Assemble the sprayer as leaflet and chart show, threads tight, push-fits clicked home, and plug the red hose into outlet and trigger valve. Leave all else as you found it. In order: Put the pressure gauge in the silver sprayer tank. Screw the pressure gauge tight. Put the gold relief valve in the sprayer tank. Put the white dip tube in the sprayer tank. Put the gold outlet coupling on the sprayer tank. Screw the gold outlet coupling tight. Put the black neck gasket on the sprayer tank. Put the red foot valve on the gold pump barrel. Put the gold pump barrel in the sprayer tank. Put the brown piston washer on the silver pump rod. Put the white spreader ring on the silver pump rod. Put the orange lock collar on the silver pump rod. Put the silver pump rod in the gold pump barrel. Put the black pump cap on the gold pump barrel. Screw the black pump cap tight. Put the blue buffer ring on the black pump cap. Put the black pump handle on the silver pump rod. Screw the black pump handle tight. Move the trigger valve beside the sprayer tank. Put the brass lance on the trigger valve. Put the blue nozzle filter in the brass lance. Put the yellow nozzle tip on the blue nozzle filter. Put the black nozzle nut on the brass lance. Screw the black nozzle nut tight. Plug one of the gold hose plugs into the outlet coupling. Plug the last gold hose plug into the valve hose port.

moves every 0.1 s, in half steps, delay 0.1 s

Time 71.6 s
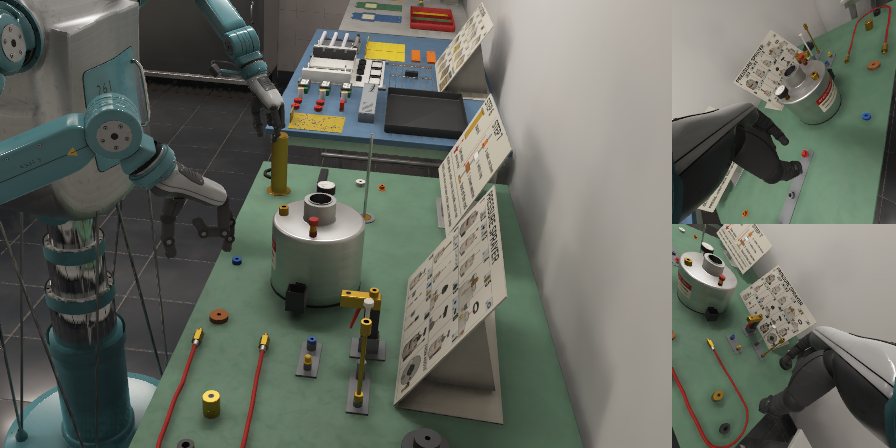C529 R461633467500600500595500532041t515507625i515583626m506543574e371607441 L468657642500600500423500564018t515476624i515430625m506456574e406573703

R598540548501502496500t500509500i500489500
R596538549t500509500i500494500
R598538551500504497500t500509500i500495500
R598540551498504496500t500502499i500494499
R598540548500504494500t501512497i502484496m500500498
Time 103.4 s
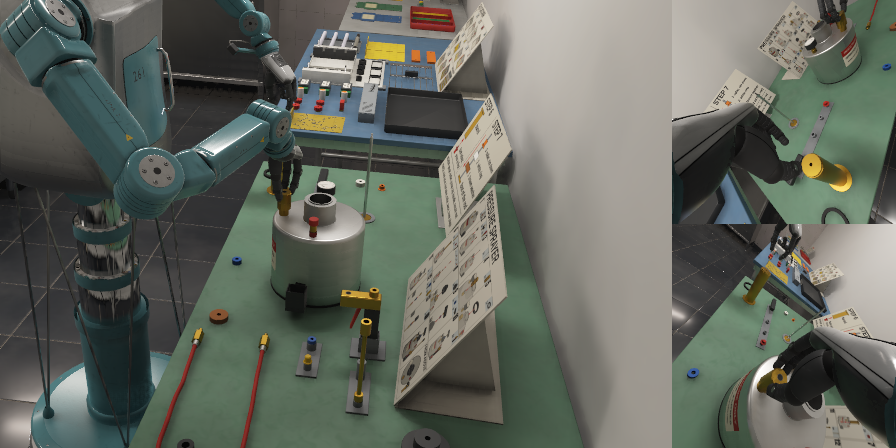C529 R482665582500600502550498586022t515526625i524562626m507564625e431627501 L472657692500600500418500558018t515476624i515430625m506456574e399567728

R504504498501620499500
R503504497500620497500t501516496
R503504497499620499500e485538609
R503504497499622499500
R503502497499618499500e508506617
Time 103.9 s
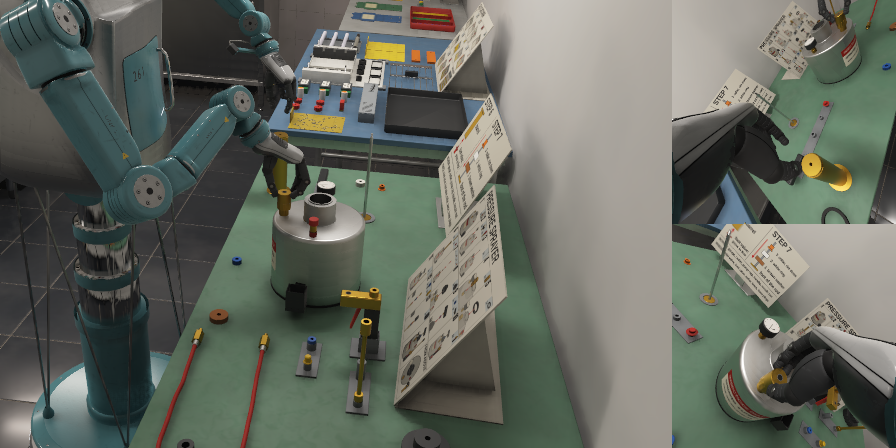C529 R483665582503600501600497497022t515525625i524562626m507564625e423640521 L472657692500600500418500558018t515476624i515430625m506456574e399567728

R500502497499582499500
hold
R499502499499508499500
hold
Rt502515496i499492497m499495498
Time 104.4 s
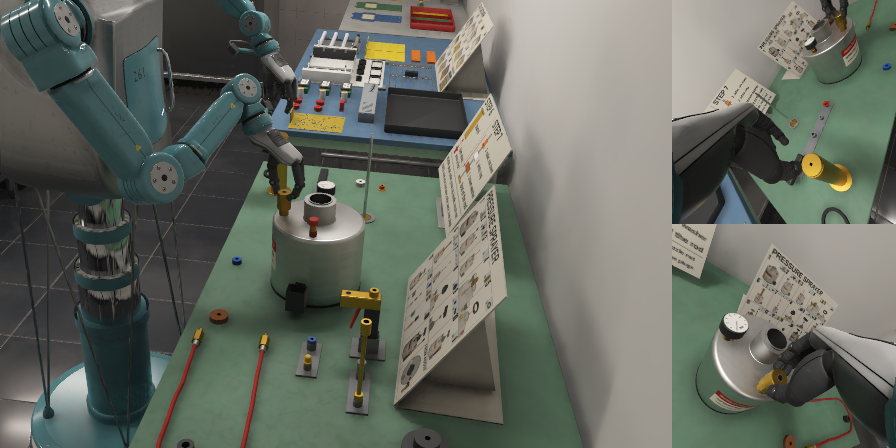C529 R483665582504600499582496443022t514525625i524561626m507564625e424641538 L472657692500600500418500558018t515476624i515430625m506456574e399567728

R501502499500498500500t501506499i499497499m500498499e504496493
R501502499500494500500t500499500i500501500m501500500
R500502497500494500500t500499500m500501500
R500502500500492500500t500499500i500502500m500502500
R500502500499462504500t500498500i500502500m500503500
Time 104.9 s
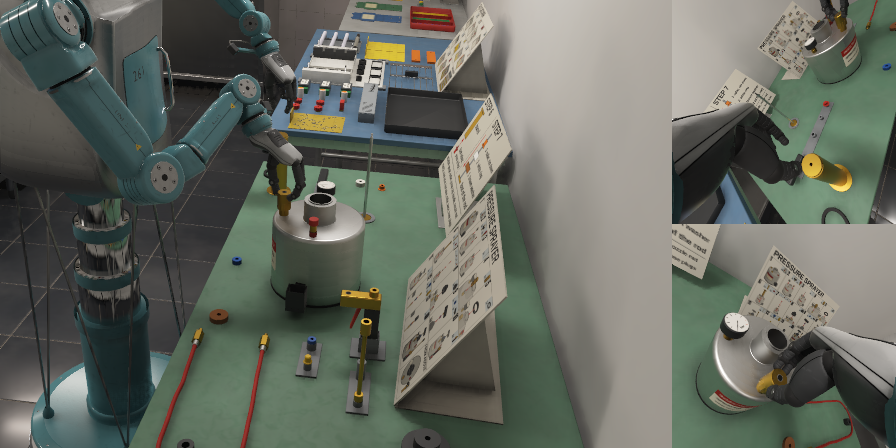C529 R483665582504600499583496445026t514523625i524563626m507564625e424641536 L472657692500600500418500558018t515476624i515430625m506456574e399567728

R500500500499422507500t500496500i500505500m500505500
R499500499500398506500t500494499i500510499m500507500e507486397
R497498500502386504500t501497499
R499498501500382503500t501500500i500505500
R500498500501382501500
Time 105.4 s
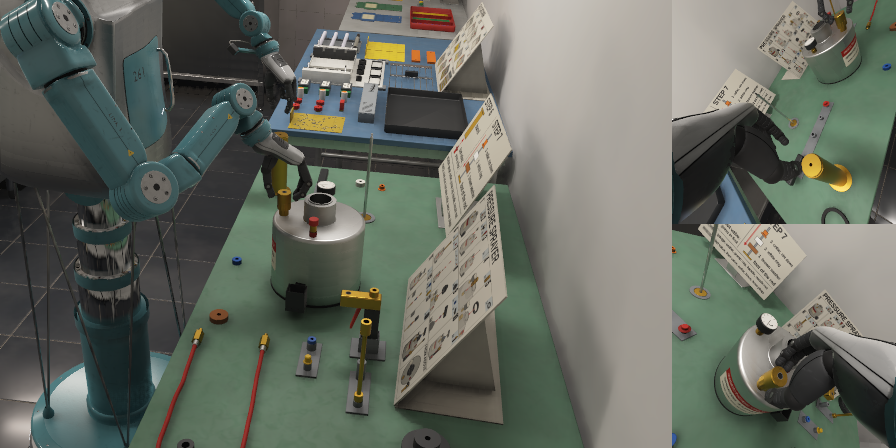C529 R483666582500600499599500511039t514518624i524572625m507572625e426638517 L472657692500600500418500558018t515476624i515430625m506456574e399567728

R500498500501382501500
R500498500503382503500t500501500
R501496499504384501500
R503496500504388501500
R503498500501386501500
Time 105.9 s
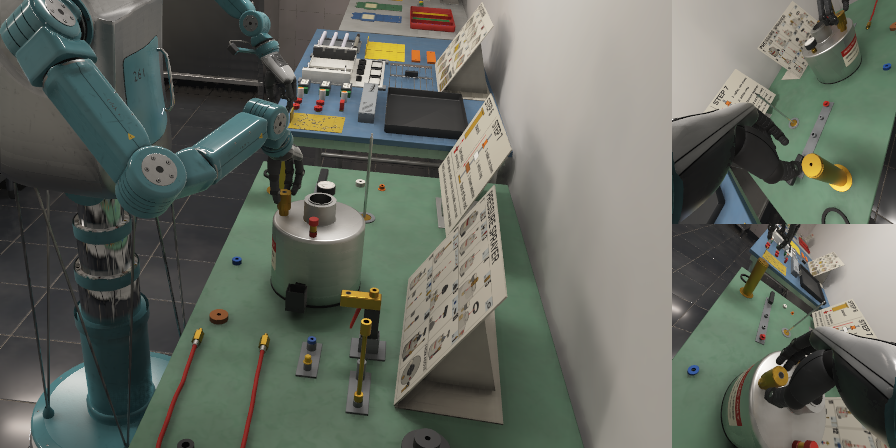C529 R482665582500600498537502593039t515520624i524573626m507573625e435623501 L472657692500600500418500558018t515476624i515430625m506456574e399567728

R501498501501384501500
R500496503501382501500
R500496503500382503500
R499498501499382501500
R499498501499384501500
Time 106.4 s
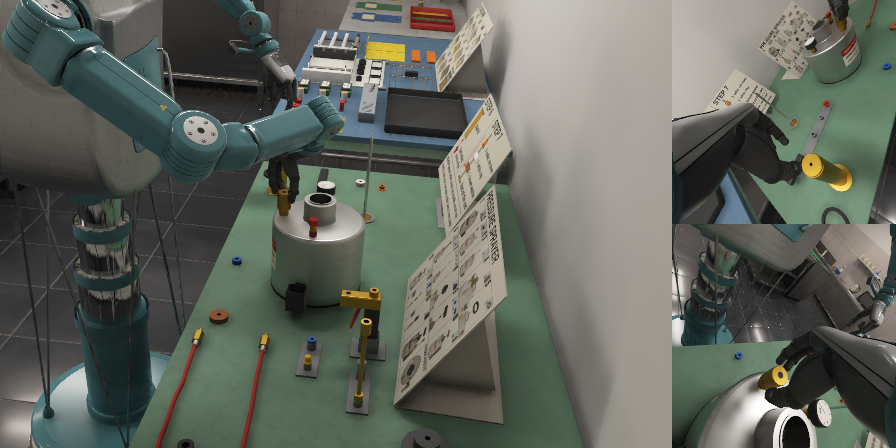C529 R483665581500600500437501577038t515520624i524573626m507573625e449613518 L472657692500600500418500558018t515476624i515430625m506456574e399567728

R500496500499416501500
hold
R500500500499492499500
hold
Rt500501500i500497499m500499500
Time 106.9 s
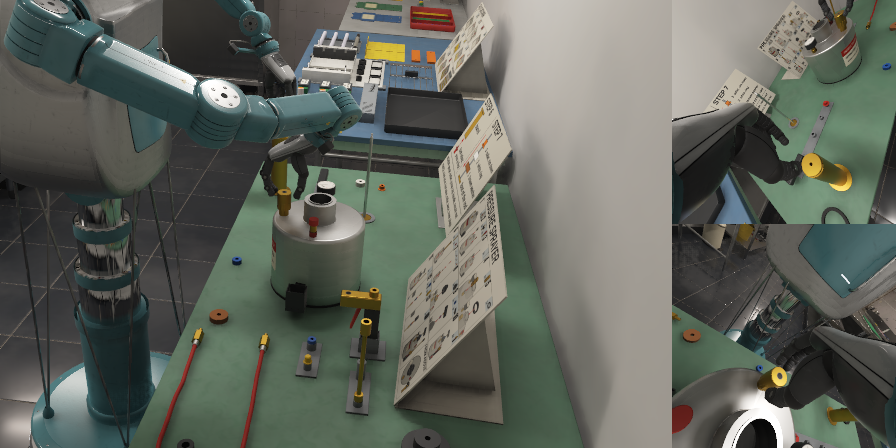C529 R483665582500600500404500529038t515520624i524573626m507573625e454607535 L472657692500600500418500558018t515476624i515430625m506456574e399567728

R500500500499504501500t500505500i500493499m500495500
R500500500499506501500i500494500
R500500500500506500500t500505500m500495500
R500500500t500504500i500496500m500495500
R500500500500504500500t500504500i500495500m500495500
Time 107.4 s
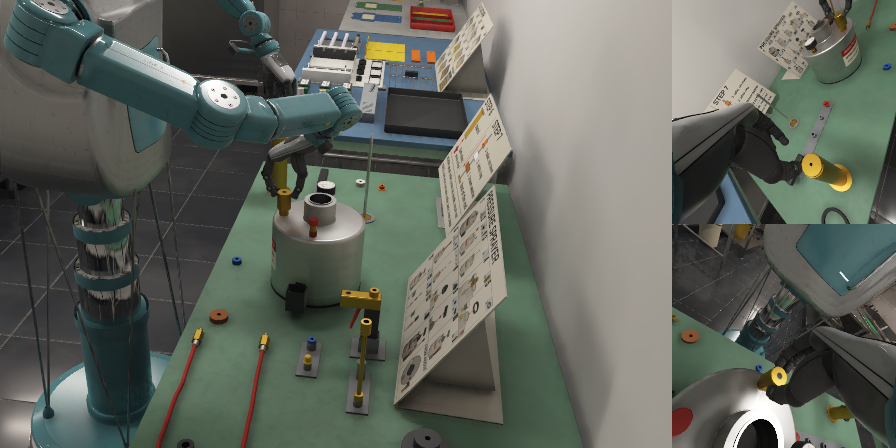C529 R483665582500600500405500532028t515525624i524567625m507568625e454607534 L472657692500600500418500558018t515476624i515430625m506456574e399567728

Rt500499500i500499500m500499500
R501500499500502500500t500506499i499497499m500498499
R501500499500504500500t501512497i499495498m499495498
R500502500500532500500t501516496i499493498m499493497
R500502500500570500500i499493498
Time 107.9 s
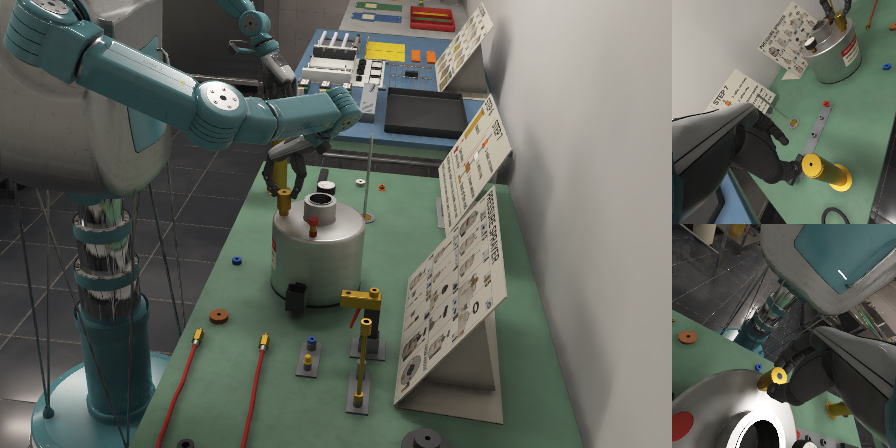C529 R482665582500600499406500534024t515527624i524566625m507567625e454607533 L472657692500600500418500558018t515476624i515430625m506456574e399567728

R500500500501598499500t502515496i499491498m500492497e469536402
R500500500501612499500
R500500500500616500500
R500502500500618500500i498492498
R500502500501616499500
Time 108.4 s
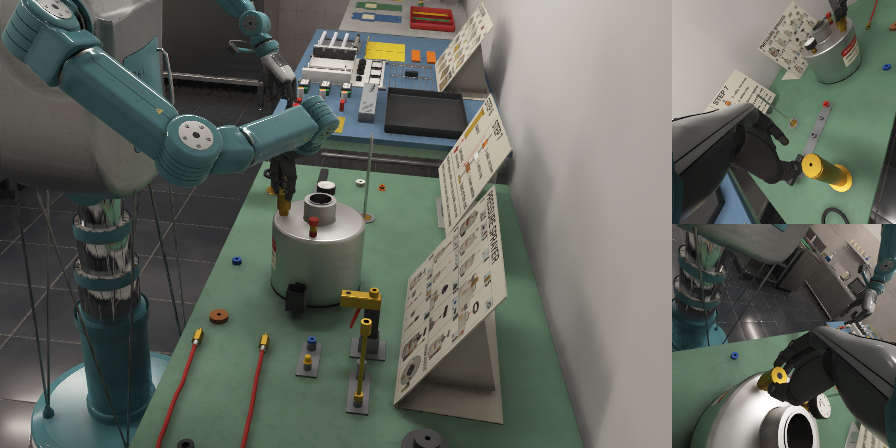C529 R482665582500600499465501594023t515528624i525565625m506566625e445616510 L472657692500600500418500558018t515476624i515430625m506456574e399567728

R500502500501614499500e438546461
R500502500501614499500
R500502500501616499500e445560517
R501502501501616499500
R501502501500618500500
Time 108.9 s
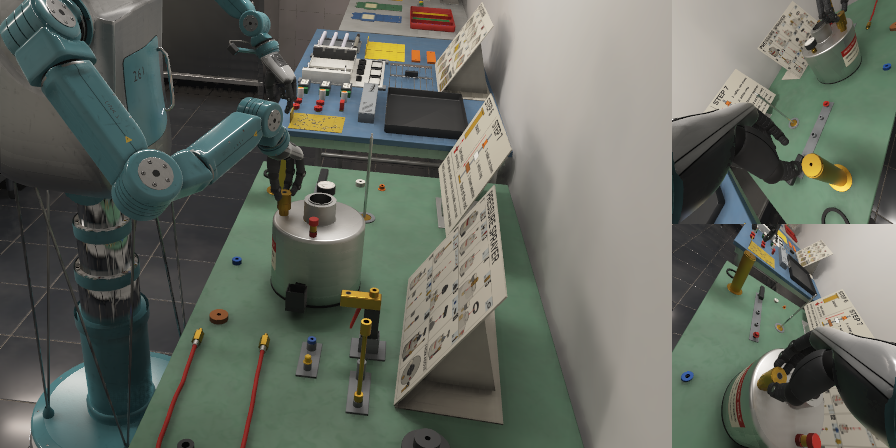C529 R482665582500600499565501576023t515528624i524565625m506565625e430628503 L472657692500600500418500558018t515476624i515430625m506456574e399567728

R503502500499618499500
R503502500499620499500e495534599
R503500500499620499500
R503500500497618500500
R500500500497588500500
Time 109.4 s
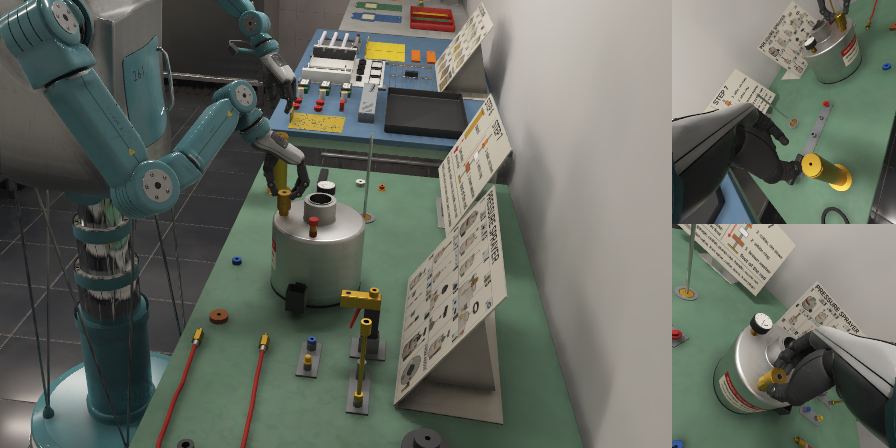C529 R483665582500600501598500478023t515527624i524564625m506565625e425640526 L472657692500600500418500558018t515476624i515430625m506456574e399567728

R499500501497542500500
hold
R500500500
Rm500494498
R500500500500496500500t501508498i499497499m500497499
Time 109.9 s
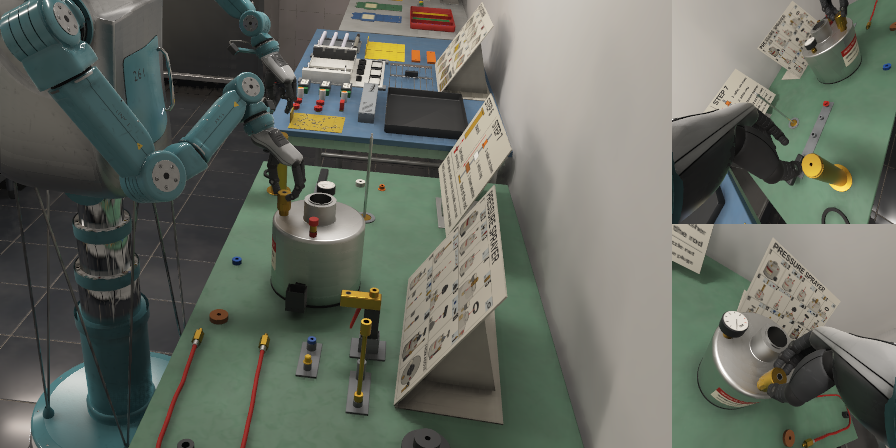C529 R483665582500600500581500442023t515527624i524564625m506565625e425640538 L472657692500600500418500558018t515476624i515430625m506456574e399567728

R500500500500494500500t500499500i500501500m500500499
R500500500500494500500m500501500
R500500500500494500500t500498500i500501500m500502500
R500500500500470500500t500498500i500502500m500502500e506498464
R500502500499430501500t500497500i500503500m500503500
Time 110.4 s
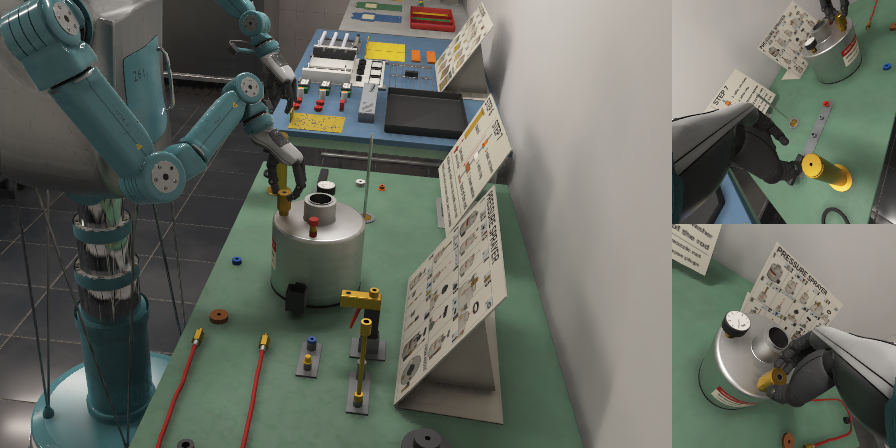C529 R483665582500600500584500446027t514524624i524565625m506566625e425640537 L472657692500600500418500558018t515476624i515430625m506456574e399567728

R500502497499400501500t500495500i500507500m500506500
R499500499500388500500t500497500e504476388
R500498500501384501500t501498500
R500500500501382501500
R500500500503382503500
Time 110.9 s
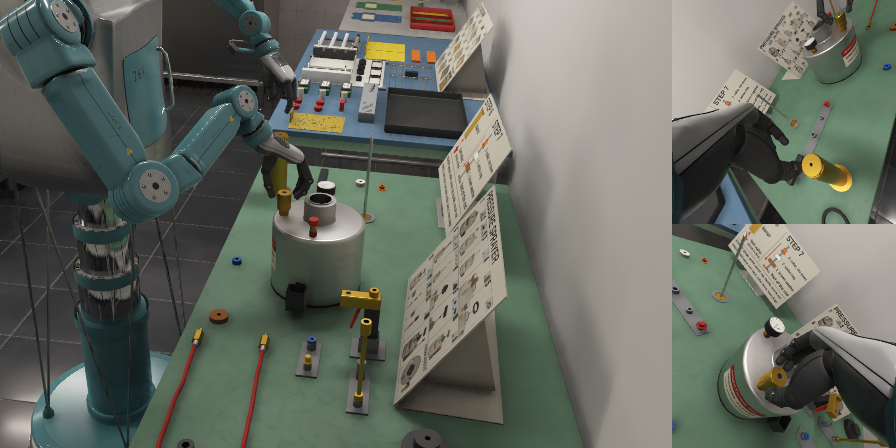C529 R482665582500600498596501528038t515520624i524572625m506573625e427635512 L472657692500600500418500558018t515476624i515430625m506456574e399567728

R500500500503384503500
R501498499503386503500
R501496499503388500500
R503496500503386500500
R501498501501384501500
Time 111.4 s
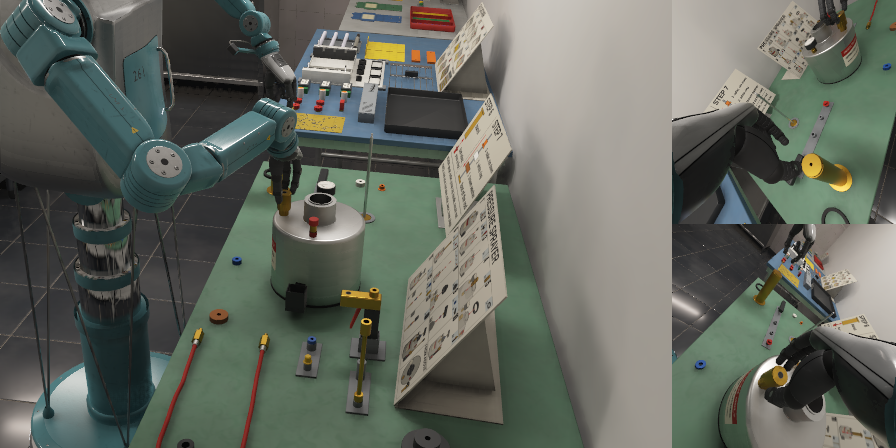C529 R482665581500600498522502597038t515520624i524573625m506573625e437621501 L472657692500600500418500558018t515476624i515430625m506456574e399567728

R501498501502384504500
R500500503500382503500
R500498503501382501500
R500498503499382501500
R499498501499410501500
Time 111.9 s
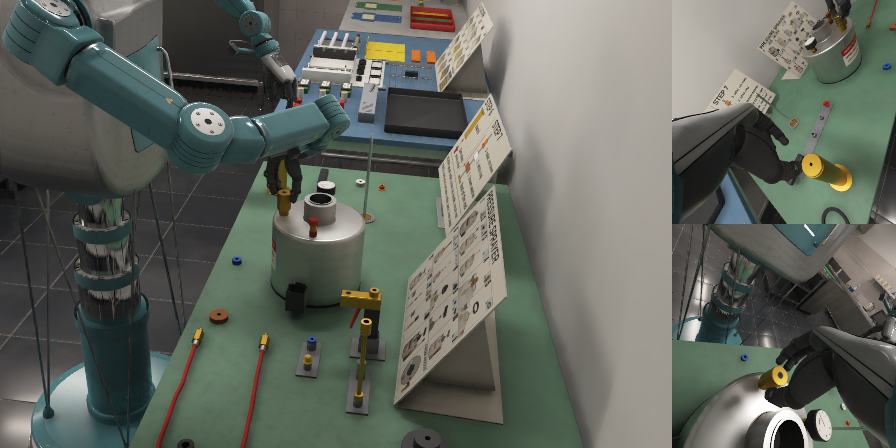C529 R483665582500600500425500566038t515520624i524573625m506573625e451611522 L472657692500600500418500558018t515476624i515430625m506456574e399567728

R500498500497456500500
hold
R500500500499498499500
R499500501
hold
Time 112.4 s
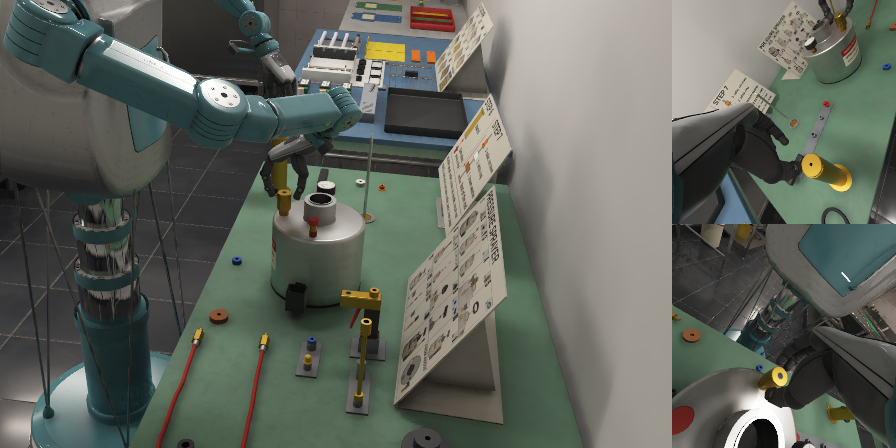C529 R483665581500600500405500530038t515520624i524573625m506573625e454606534 L472657692500600500418500558018t515476624i515430625m506456574e399567728

hold
R500500500500504500500t500506500i500495500m500496500
R500500500500508500500
Ri500494500m500496500
R500500500500504500500t500505500i500494500m500496500
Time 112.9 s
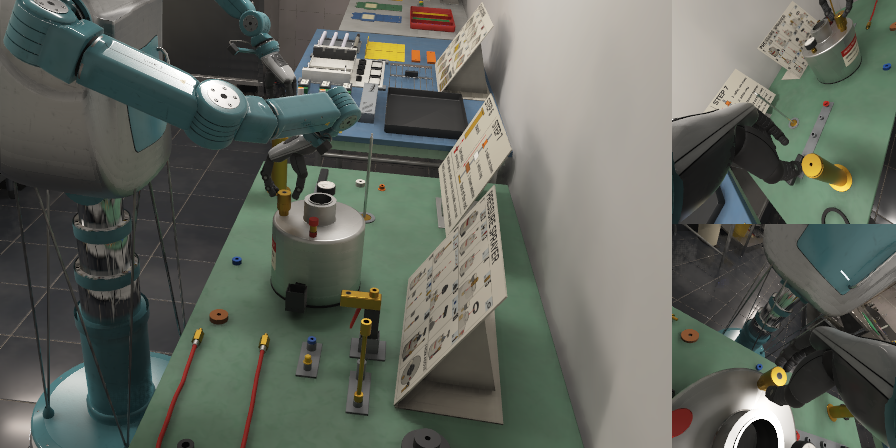C529 R482665582500600500405501533031t515524624i524569626m506570625e454607534 L472657692500600500418500558018t515476624i515430625m506456574e399567728

Ri500494500m500496500
R500500500500502500500t500499500i500499500m500496500
R500500500500502500500m500495500
R501502499500510500500t500504499i499496499m500499500
R501502499500542500500t500511498i499493499m500497499
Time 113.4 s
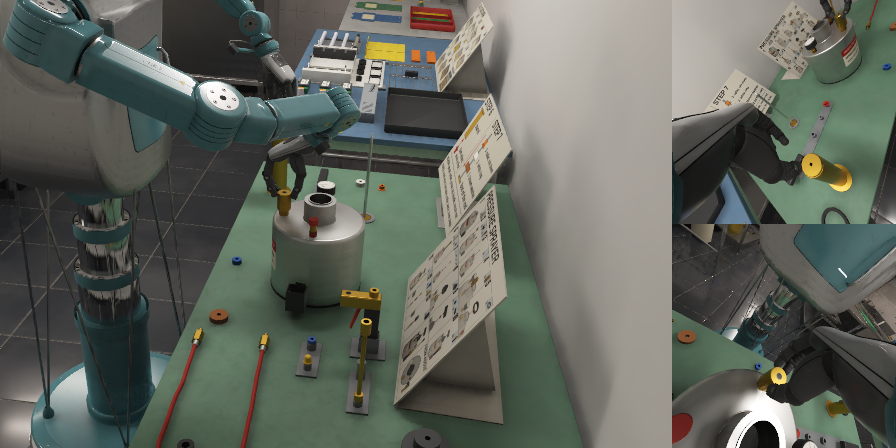C529 R482665582500600500406500535026t515525625i524566626m506566625e454607533 L472657692500600500418500558018t515476624i515430625m506456574e399567728

R501502499500580500500t501514497i499491498m500496498
R501502499500604500500t502514496m500494497e464536398
R501502499500614500500t502515496i498490497m500493497
R500502500501616499500
R501500499501618499500t503515496
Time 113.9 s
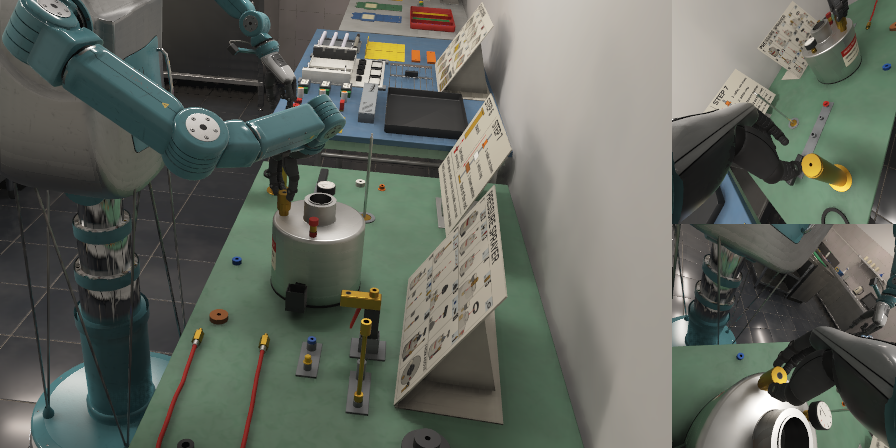C529 R482665582500600498452502588022t514528624i525565626m507566625e447614514 L472657692500600500418500558018t515476624i515430625m506456574e399567728

R500500500503616500500e440536441
R500502500503612500500e438552472
R500502500501612499500
R500502500499616499500
R501502501499618499500
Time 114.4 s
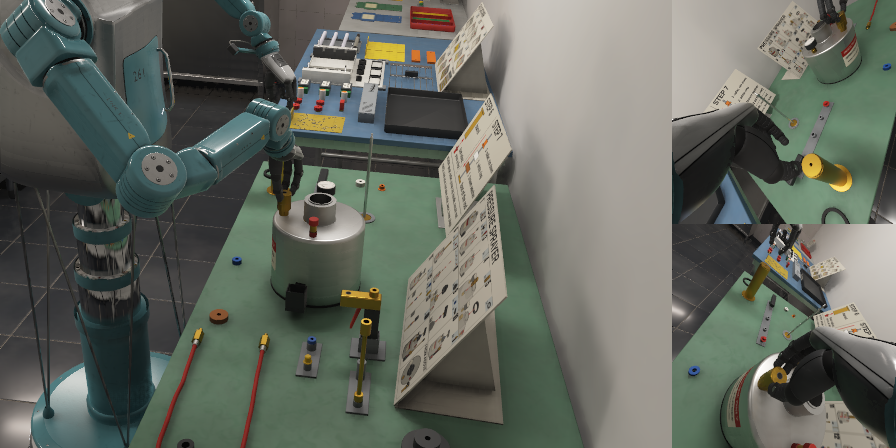C529 R482665582499600499553501585022t514528624i525564626m507566625e432626501 L472657692500600500418500558018t515476624i515430625m506456574e399567728

R501500501500618497500
R500500500500618497500
R503502500499618499500e492534605
R503500500497618500500
R500500500497614500500
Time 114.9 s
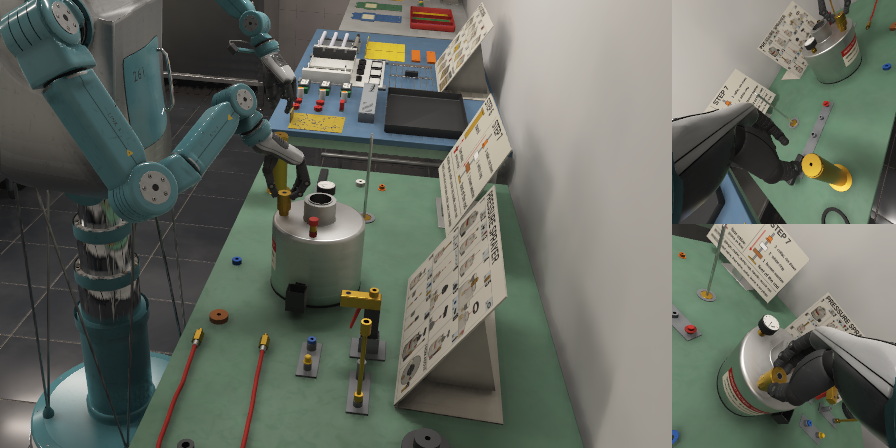C529 R482665582499600501600501494022t515527624i525564626m507565625e426639521 L472657692500600500418500558018t515476624i515430625m506456574e399567728

R500500500499576499500
hold
R500500500t505517496m499494498
hold
Rt503513497i498493498m499495498
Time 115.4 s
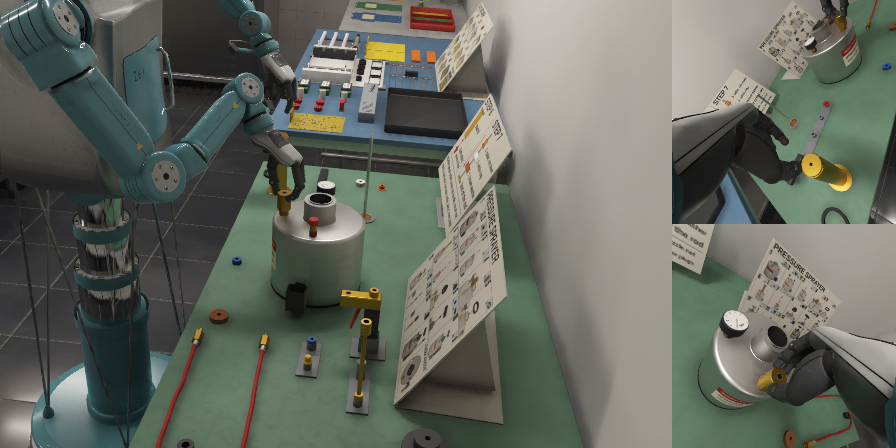C529 R482665582500600501582500442022t515527624i524564626m507565625e425640537 L472657692500600500418500558018t515476624i515430625m506456574e399567728

R500500500499498501500t501505499i499497499m500498499
R500500500499494501500t499500500i500501500m501501500
R500500500500494500500t499499500m501501500e505496489
R500500500500490500500t499498500i500501500m501502500
R500500500500460500500t500498500i500502500m500503500
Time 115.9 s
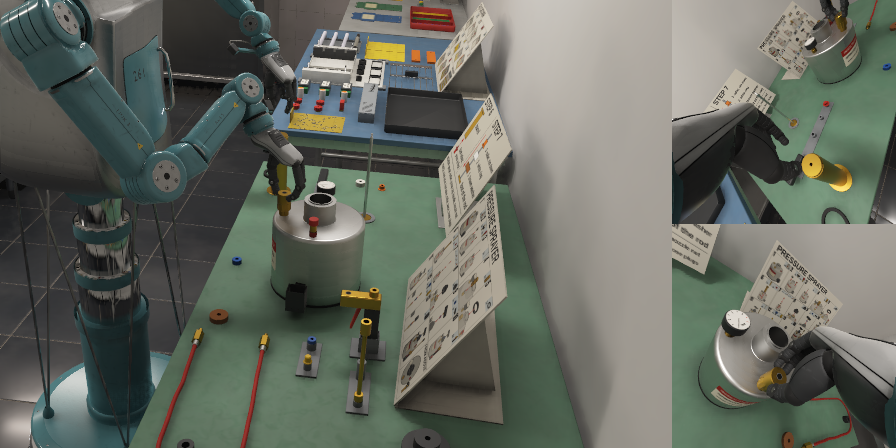C529 R482665582500600500583500445026t515525625i524566626m507566625e426640536 L472657692500600500418500558018t515476624i515430625m506456574e399567728

R500502500500420500500t500495500i500506500m500505500
R500500500500396500500t500495500i500508500m500506500
R500500500500386500500t500497500e509472388
R500500500501384501500i500503499
R500500500501384501500
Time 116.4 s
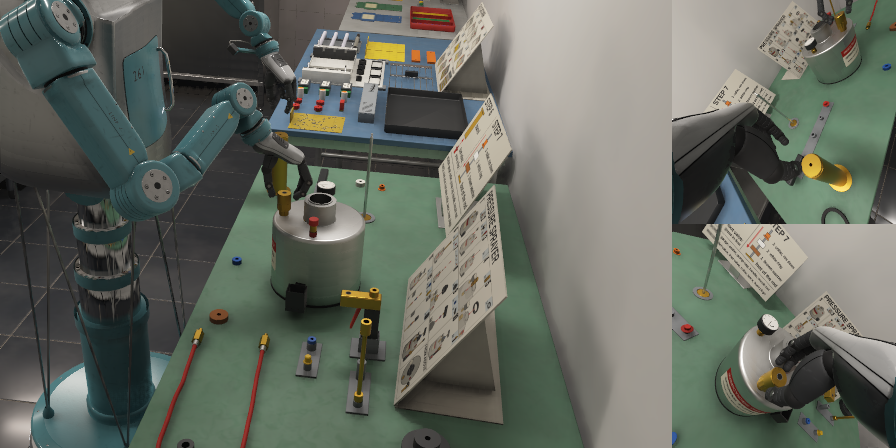C529 R483665582500600499599500513038t514520625i524573626m507572625e426637516 L472657692500600500418500558018t515476624i515430625m506456574e399567728

R500498500501384501500t501500500
R499498499503384503500
R501498499503386503500
R504498498501388501500
R503498500501386501500
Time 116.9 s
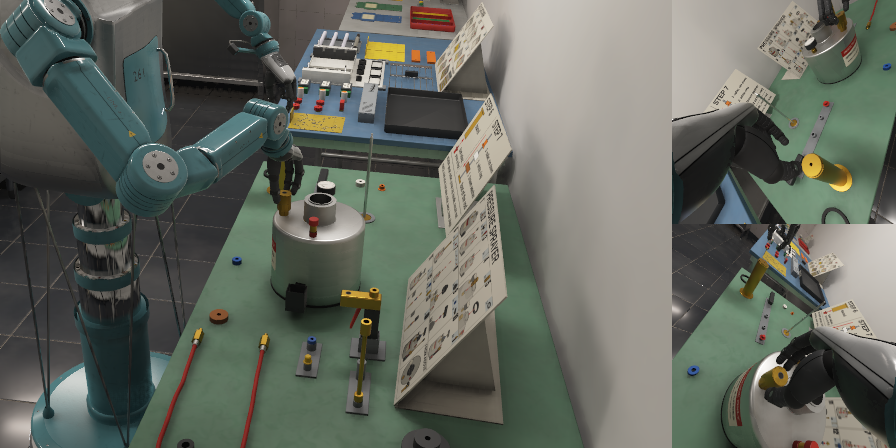C529 R482666582500600498537502593039t515520625i524574625m507573625e435622500 L472657692500600500418500558018t515476624i515430625m506456574e399567728

R501498501503384503500
R500498503503384503500
R500498503501384501500
R499498501499384501500
R499498501499386501500
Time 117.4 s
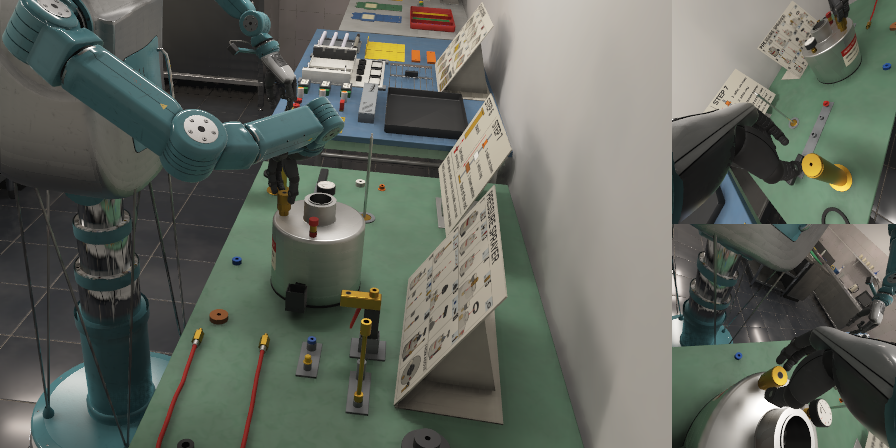C529 R483666582500600500437500578039t515520625i524574625m507573625e449613517 L472657692500600500418500558018t515476624i515430625m506456574e399567728

R499498501499422501500
R500498500497466500500
hold
hold
R499500501500504500500t500502499i500499500m500499500
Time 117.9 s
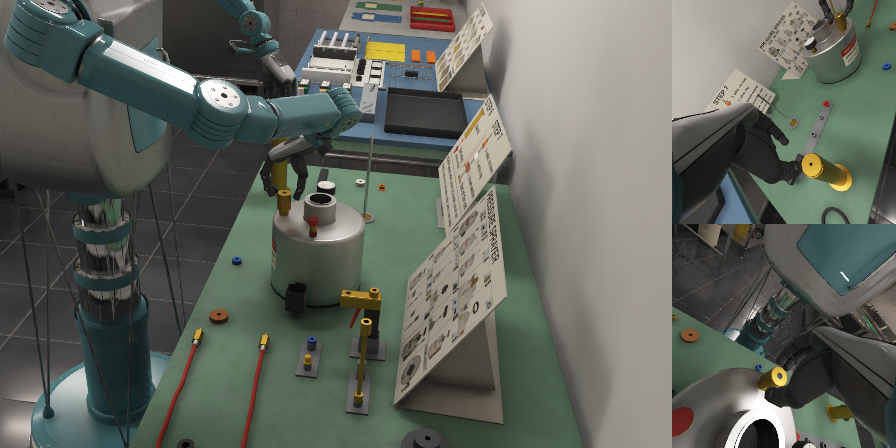C529 R483665581500600500405500531039t515520625i524574625m507573625e454607534 L472657692500600500418500558018t515476624i515430625m506456574e399567728

R499500501500508500500t500506499i500496500m500495500
R500502500500508500500t500505500
Ri500496500m500495500
R500500500500502500500t500503500i500496500m500495500
R500500500500502500500t500504500m500495500
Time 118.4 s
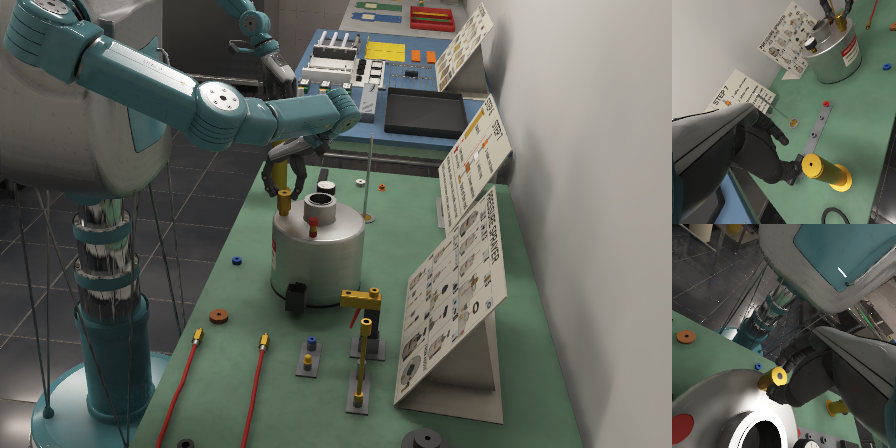C529 R482665582500600500406500535029t515525624i524570625m507568625e454607533 L472657692500600500418500558018t515476624i515430625m506456574e399567728

R500500500500502500500t500501500i500496500m499500500
R500500500500510500500t500499500i500496501
R500500500500544500500
R500500500500580500500t500505499i499500499m500497499
R500502497500602500500t500510498i499498498m500495498e463534399
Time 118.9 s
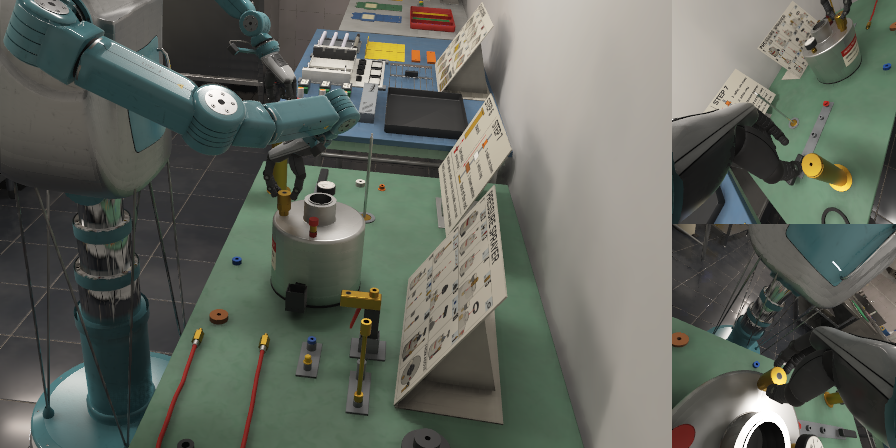C529 R482665582500600499413500549027t515525624i525566626m506567625e453609529 L472657692500600500418500558018t515476624i515430625m506456574e399567728

R501502499500612500500t501515497i498495498m500492498
R500500500501616499500t502515496i499493498m500492497
R500500500501616499500
R499500501503614500500i499492498e442540445
R499500501503612500500e440552474
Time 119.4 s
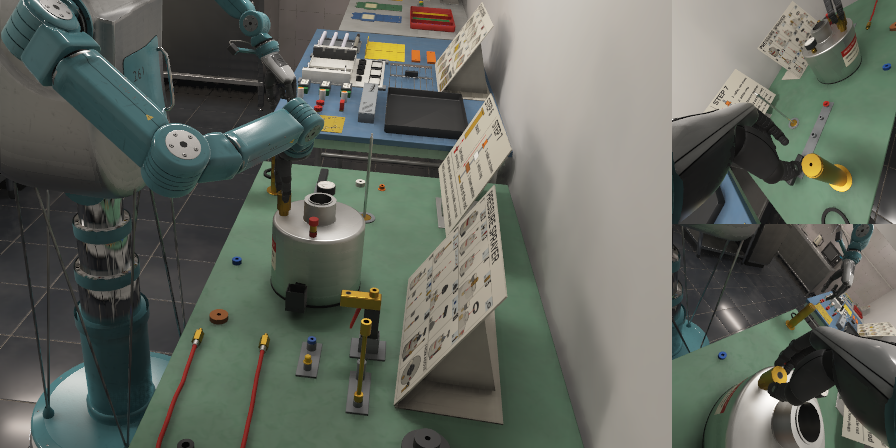C529 R482666582500600498495502600023t515528624i524566625m506566625e441618504 L472657692500600500418500558018t515476624i515430625m506456574e399567728

R499500501501612499500
R501500501500616500500
R501500501500618500500
R501500501501618499500
R501500501499618499500
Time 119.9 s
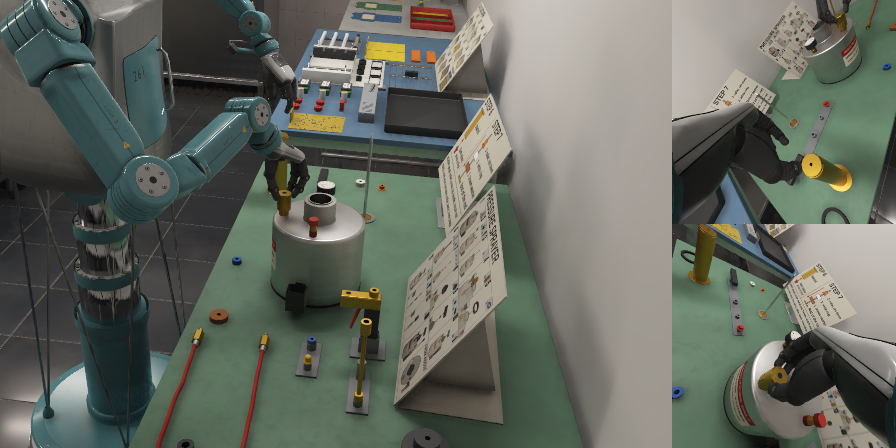C529 R482666582499600500584501554023t515528624i524565625m506565625e428632506 L472657692500600500418500558018t515476624i515430625m506456574e399567728

R501500501499618499500e496532606
R501500501499618499500
R501500501497612500500t503515496i499495499
R501500501497574500500
hold
